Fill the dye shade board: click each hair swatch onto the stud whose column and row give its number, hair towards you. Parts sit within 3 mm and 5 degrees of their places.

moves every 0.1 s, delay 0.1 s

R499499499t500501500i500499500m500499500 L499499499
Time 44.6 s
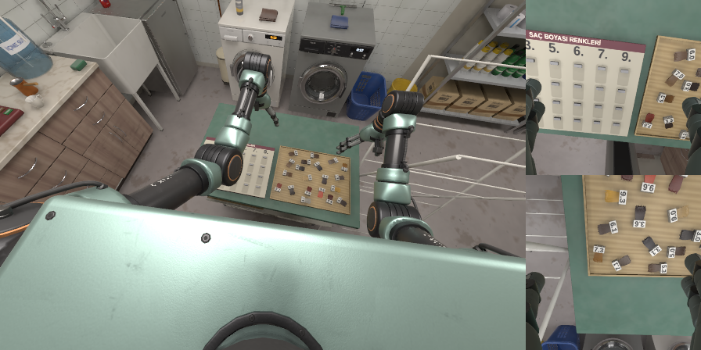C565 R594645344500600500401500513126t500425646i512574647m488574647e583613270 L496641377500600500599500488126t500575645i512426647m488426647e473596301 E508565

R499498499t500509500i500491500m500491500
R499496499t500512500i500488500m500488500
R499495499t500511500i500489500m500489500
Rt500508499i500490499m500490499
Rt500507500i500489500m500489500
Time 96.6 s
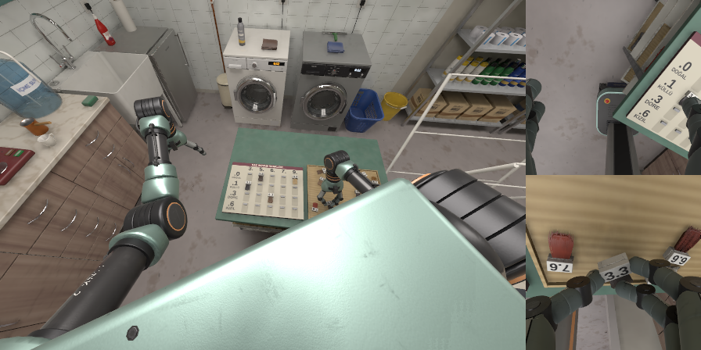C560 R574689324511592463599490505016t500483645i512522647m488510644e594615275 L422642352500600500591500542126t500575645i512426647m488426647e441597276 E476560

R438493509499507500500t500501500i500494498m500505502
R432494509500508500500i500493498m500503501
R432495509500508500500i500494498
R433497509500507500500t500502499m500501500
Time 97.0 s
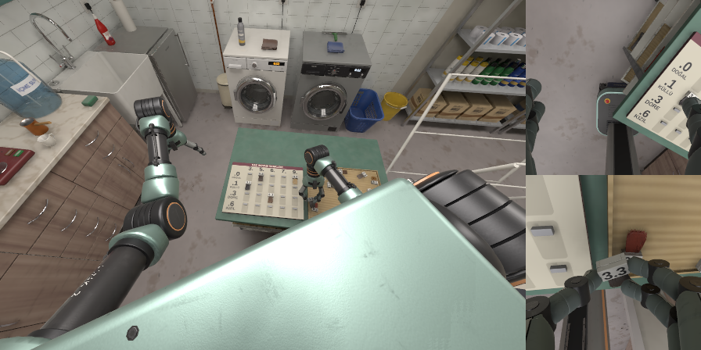C560 R549687328507592461599490494020t500481646i512520647m488515646e572623278 L422643352500600500591500542126t500575645i512426647m488426647e442597275 E476560

R432498510500507500500
R431499510500508500500
R432500510500508500500t500505499i500494499m500499500
R433501510500508500500t500506498i500493498
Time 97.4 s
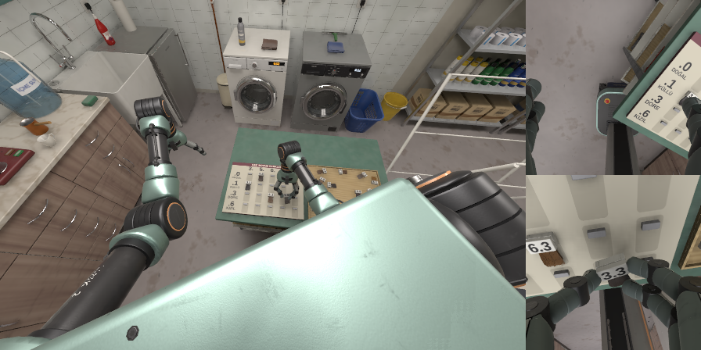C560 R520686332503591460598490484021t500480645i512520646m488516646e547624284 L422642352500600500591500542126t500575645i512426647m488426647e442597275 E476560

R432502510500508500500t500507498m500498499
R434503510500508500500i500491497
R439504509501507500500t500505499i500493498m500499500
R451505507501506501500t500504499
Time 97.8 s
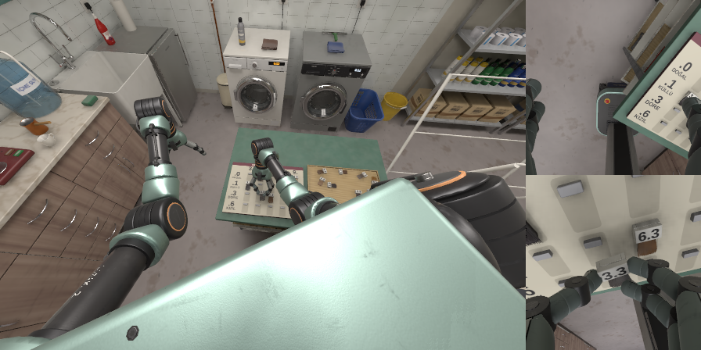C560 R493688337499591459596489473019t500481645i512520647m488514645e528617293 L422642352500600500591500542126t500575645i512426647m488426647e442597275 E476560

R467504504501504501500
R483503502t500504499i500494498m500501500
Rt500503499
R500499499500501500500t500502499m500502500
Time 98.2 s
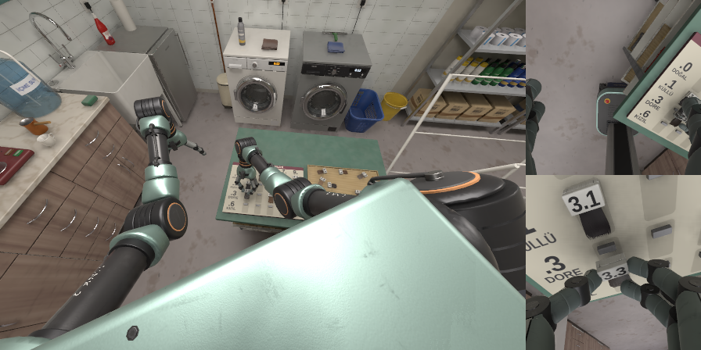C560 R480690339496591459594490469019t500481646i512520647m488514645e523612298 L422642351500600500591500542126t500575645i512426647m488426647e443597275 E476560

Ri500495499
Rt500503499i500494499
R500502499t500505498i500493498m500499500
R500506499500501500500t500506498m500498500
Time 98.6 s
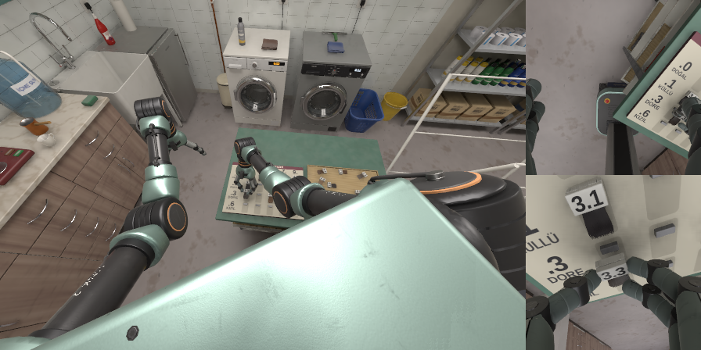C560 R480690339496591459594490468021t500480646i512520647m488516645e522611298 L422642352500600500591500542126t500575645i512426647m488426647e442597275 E476560

R501509499
R502509499500501500500
R501508498
R500506498
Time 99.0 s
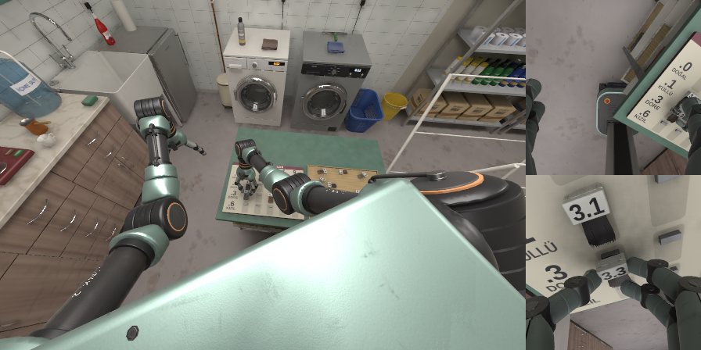C560 R480694339496591459594489467019t500481645i512520647m488514645e522610300 L422642352500600500591500542126t500575645i512426647m488426647e442597275 E476560

R500504499t500504499i500494498m500501500
hold
Rt500503499
hold
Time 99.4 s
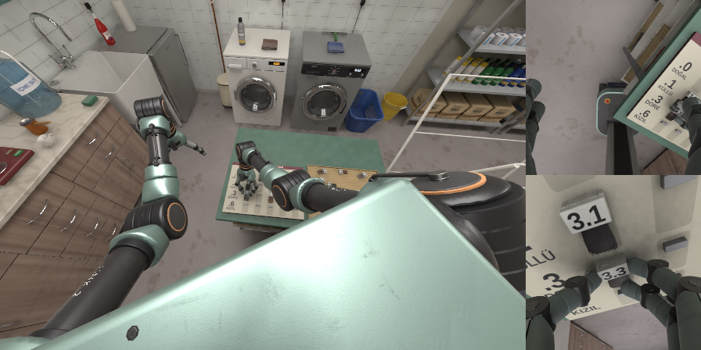C560 R480696339496591459594489467020t500481645i512520647m488515645e522609301 L422642352500600500591500542126t500575645i512426647m488426647e442597275 E476560

Rt500504499i500493498
hold
Rt500504499i500495498
R501498498t500501500i500498500
Rt500499500i500501500m500501500
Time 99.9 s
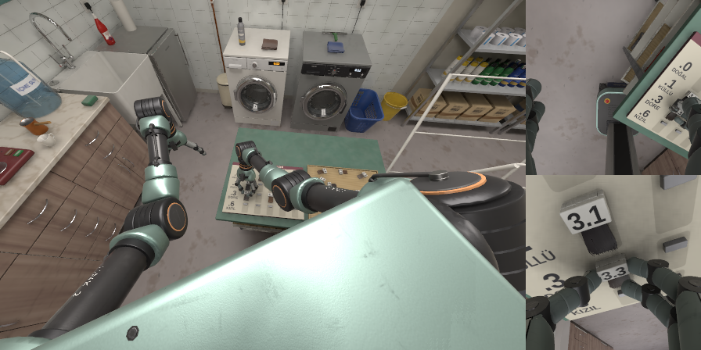C560 R480696339496591459594489467020t500480646i512520647m488515645e522609301 L422642352500600500591500542126t500575645i512426647m488426647e442597275 E476560

R500497498t500498500i500502500m500502500
R500496499t500496500i500503500m500504500
R501493498t500495500i500504500m500505500
R502491498m500507501
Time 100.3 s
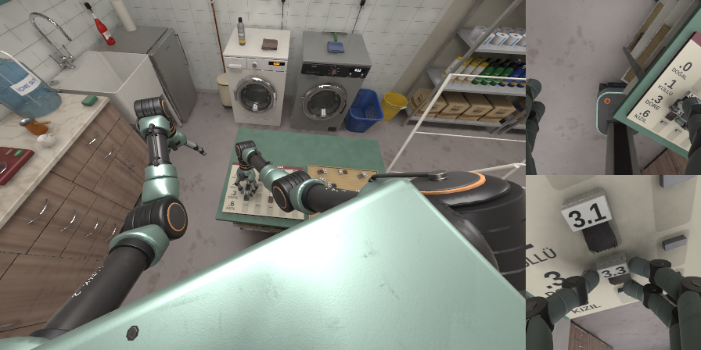C560 R480695339496591459594489467025t500477646i512523647m488517645e522610301 L422642352500600500591500542126t500575645i512426647m488426647e442597275 E476560

R503489498m500506501
R505489498499500499500m500505501
R510492497499500498500
R515495497500500497500
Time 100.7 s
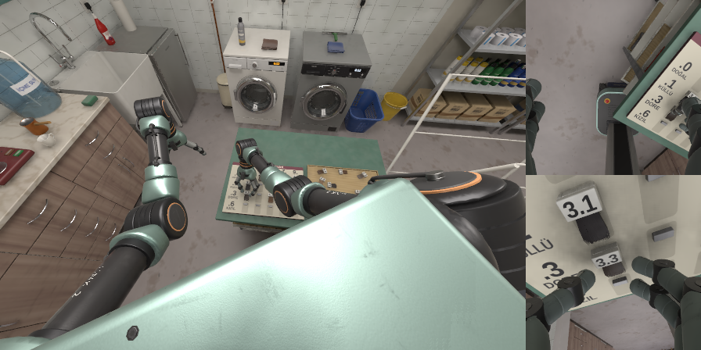C560 R482691338497591459594488467033t500474646i512525647m488524646e524612298 L422642352500600500591500542126t500575645i512426647m488426647e442597275 E476560

R515500496
R510504497500500498500
R505507498
R501509499
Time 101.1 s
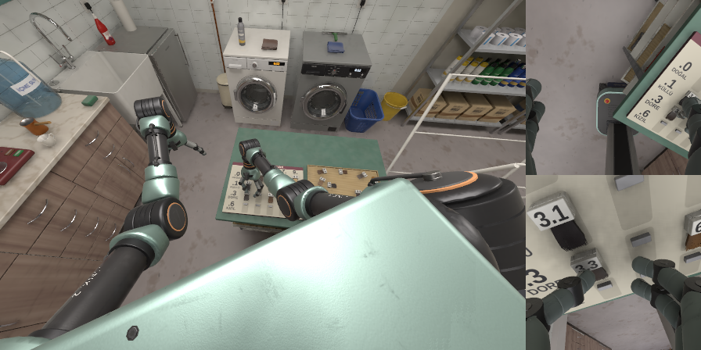C560 R486692338499591459593486467033t500475645i512525647m488524646e525614297 L422642352500600500591500542126t500575645i512426647m488426647e442597275 E476560

R500510499
R501512498
Rt500495502
Rt500492503
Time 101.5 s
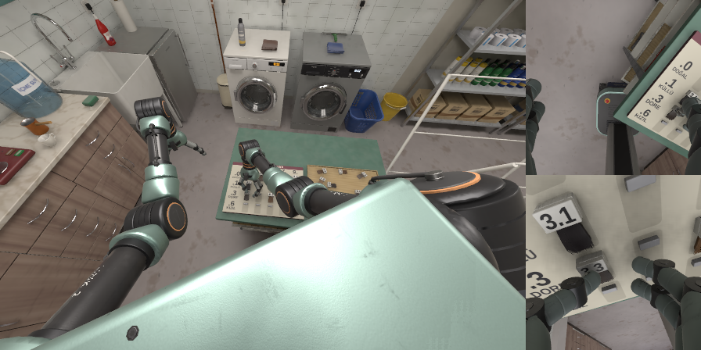C560 R485694339498591459593487467028t500480643i512525647m488524646e525612300 L422642352500600500591500542126t500575645i512426647m488426647e442597277 E476560

R505509498t500490503
Rt500489504
Rt500488504
R505508498t500486505
R505502498t500485505
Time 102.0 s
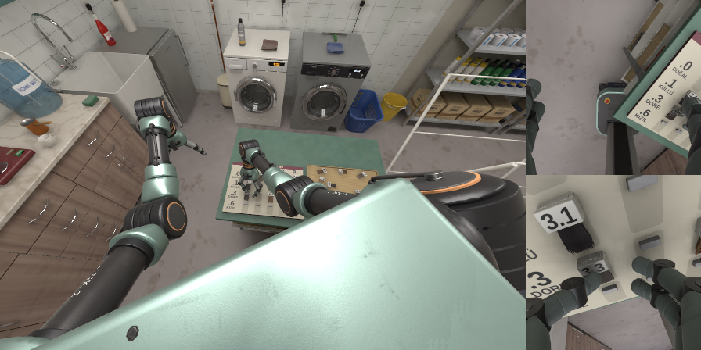C560 R485693339498591459594488467028t500480643i512525647m488524646e524612300 L422642352500600500591500542126t500575645i512426647m488426647e442597277 E476560

R506496498t500484505
R507492498t500485504
R511489497
R527489494501501499500t500499500
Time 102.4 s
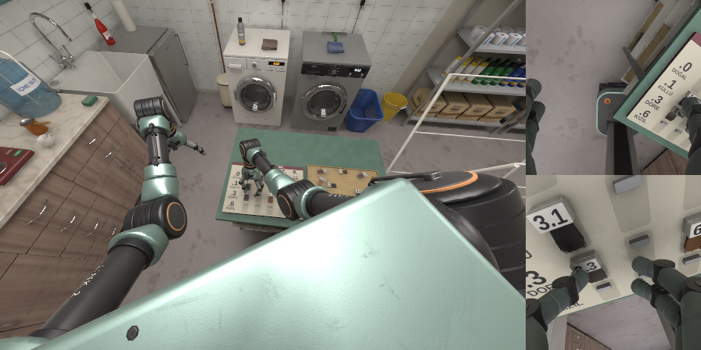C560 R488691338499591459593486467043t500464648i512525647m488524646e527615295 L422642352500600500591500542126t500575645i512426647m488426647e442597275 E476560

R543491492502501500500t500508498
R558493490503501500500t500509498
R567494491503501500500t500507498
R571496491503501499500
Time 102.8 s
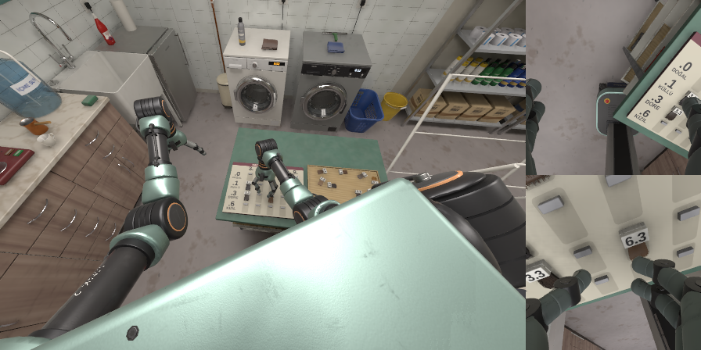C560 R509688335498593463593487464036t500472646i512525647m488524646e543623285 L422642352500600500591500542126t500575645i512426647m488426647e442597275 E476560

R571497492503502499500
R570497491503502500500t500501500
R569497491504502500500
R572498490504501500500
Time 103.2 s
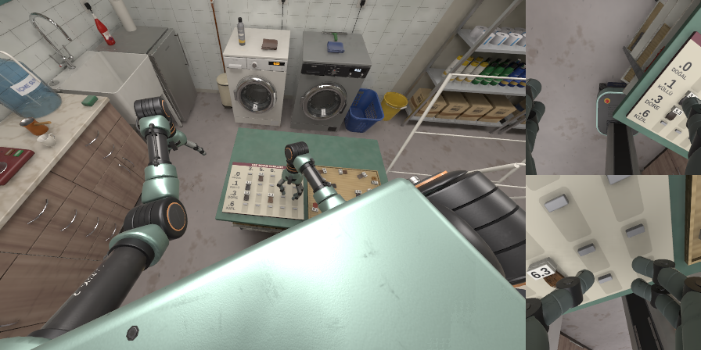C560 R539687332498595468592489461034t500474646i512525647m488524647e571624278 L422643352500600500591500542126t500575645i512426647m488426647e442597275 E476560

R569499490503501500500
R569500491503502500500
R569500491503502500500
R570500491504502500500
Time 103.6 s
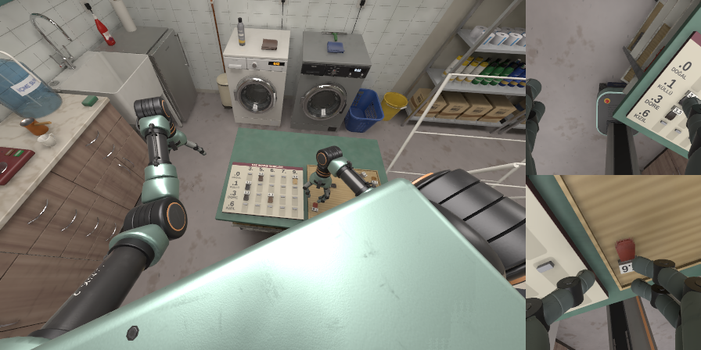C560 R567687329497596472591491459034t500474646i512525647m488524647e600611275 L422642352500600500591500542126t500575645i512426647m488426647e441597276 E476560

R569501491504502500500
R570502490504502500500
R569502490504502500500
R564503492504501500500
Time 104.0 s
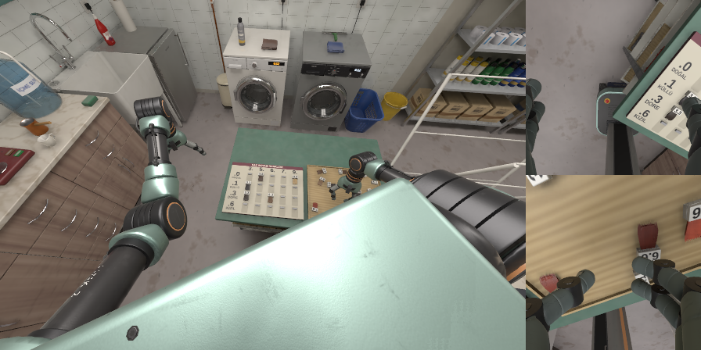C560 R596688326496597478590493456034t500474646i512525647m488524647e620588276 L422642352500600500591500542126t500575645i512426647m488426647e441597276 E476560

R559504493503501500500
R544504494502501500500
R528503495502501500500
R512501497
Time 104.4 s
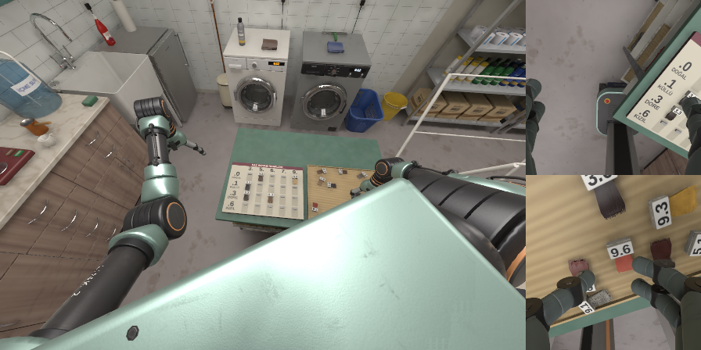C560 R615690325495598481589495455034t500474646i512525647m488524647e625578278 L421642352500600500591500542126t500575645i512426647m488426647e441597275 E476560

hold
hold
hold
hold
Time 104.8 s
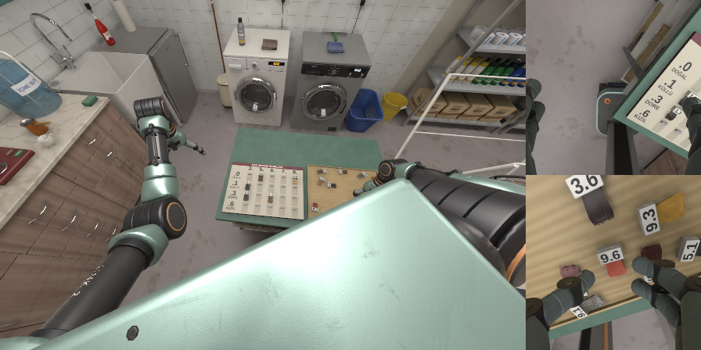C560 R616691324496598481589495454034t500474646i512525647m488524647e625578278 L421642352500600500591500542126t500575645i512426647m488426647e441597275 E476560

R499506498
R499512497500501500500
R499515497
R500514498
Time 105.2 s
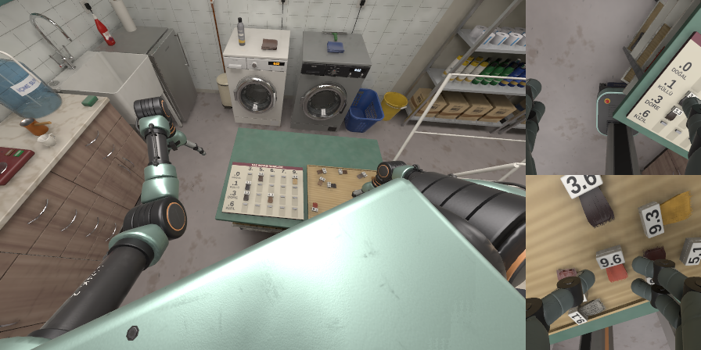C560 R616695324495598481589495454034t500474646i512525647m488524647e623584275 L421642352500600500591500542126t500575645i512426647m488426647e441597275 E476560

R499511499
R499508499
hold
hold
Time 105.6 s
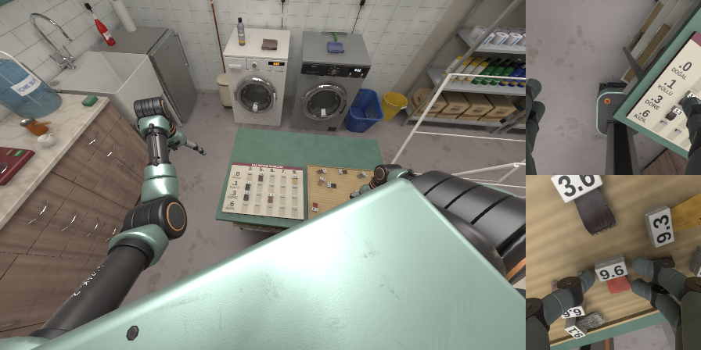C560 R616699324495598481589495454034t500474646i512525647m488524647e620590274 L421642352500600500591500542126t500575645i512426647m488426647e441597275 E476560

R500499498
hold
Rt500504500i500495500m500496500
Rt500505500i500494500m500495500
Rt500505500i500494500
Rt500501500i500498500m500499500
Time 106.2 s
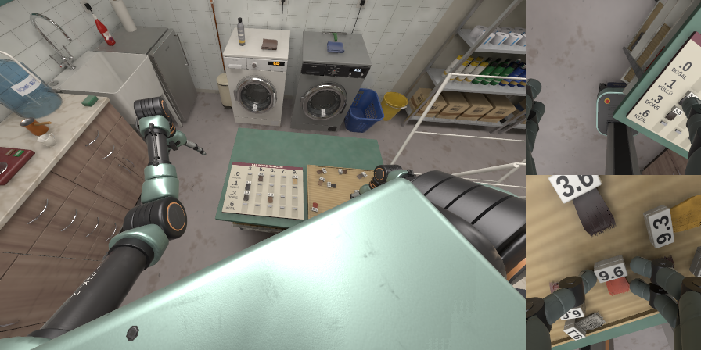C560 R616699324495598481589495454027t500477646i512521647m488521647e620590274 L421642352500600500591500542126t500575645i512426647m488426647e441597276 E476560

Rt500506498i500495498m500496499
Rt500512496i500490497m500492498
R499497499t500515494i500488495m500489496
R500488499t500512495i500488496m500492497
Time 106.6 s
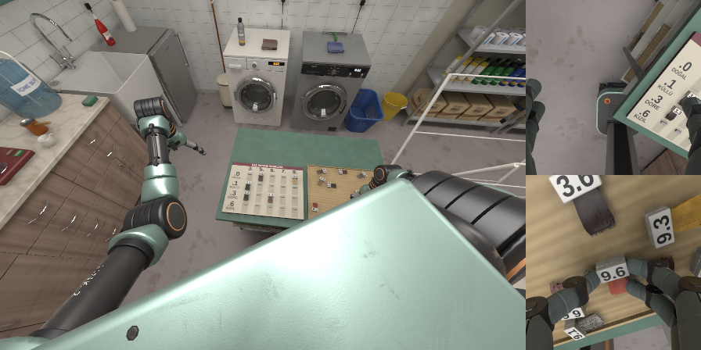C560 R616699324495598481589495454020t500481645i512520647m488516645e620589274 L421642352500600500591500542126t500575645i512426647m488426647e441597275 E476560

R499479499t500510497
R496475499t500507498i500488496m500500501
R489478498
R476484497500499500500t500506498i500489497
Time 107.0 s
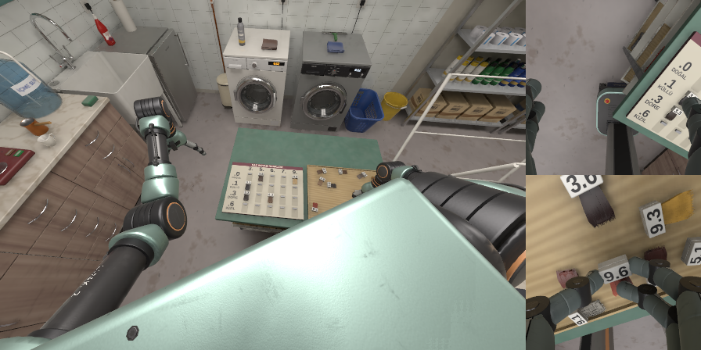C560 R615692324496598481589495454016t500483644i512521647m488511644e625578277 L421642352500600500591500542126t500575645i512426647m488426647e441597276 E476560

R461489496500498500500t500505499i500490498m500502501
R448492496499497500500t500504499i500491497
R441493496499497500500t500503500i500491498m500503501
R437495495499497501500t500502500i500493498m500503501
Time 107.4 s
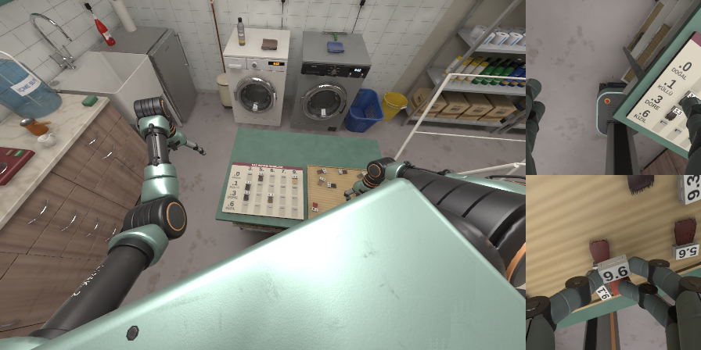C560 R598688323496598481590495457018t500482645i512521647m488512645e623583275 L421642352500600500591500542126t500575645i512426647m488426647e441597275 E476560

R437497495500497501500t500502499
R436499495500497500500t500502499i500495499m500503501
R438500495500497500500t500501500m500503501
R436501495499496500500t500501500
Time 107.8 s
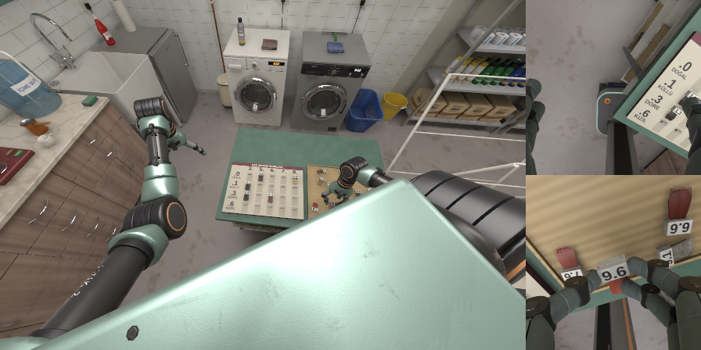C560 R572687321497598480592495460020t500480645i512520647m488515646e608605267 L421642352500600500591500542126t500575645i512426647m488426647e441597276 E476560

R438503496499496500500t500503499m500501500
R440504496500497500500
R446506495500498500500t500503499
R460506496500498500500
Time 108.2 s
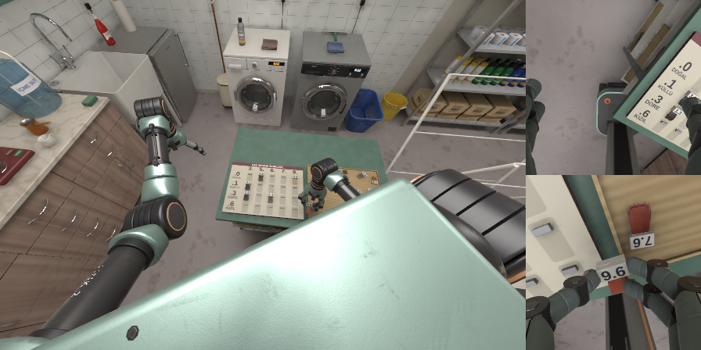C560 R550688320498598479593495465021t500480646i512520647m488517646e589619262 L422642352500600500591500542126t500575645i512426647m488426647e442597276 E476560

R476505497i500495498
R489502498t500503499
R497500499
Rt500504499
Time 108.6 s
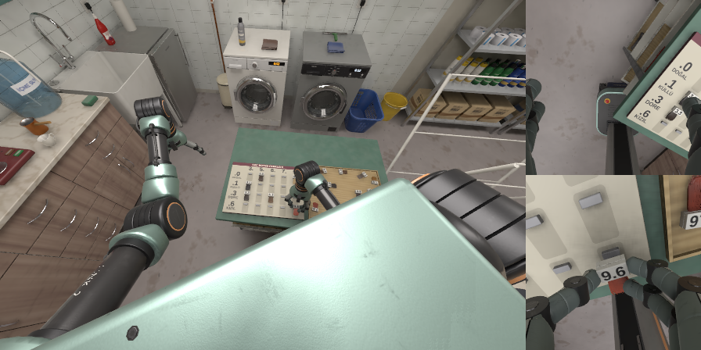C560 R538690319498598479594495466021t500480646i512520647m488517646e574624260 L422642352500600500591500542126t500575645i512426647m488426647e442597276 E476560

Rm500499500
Rt500505498i500494498
hold
R500502499499500500500
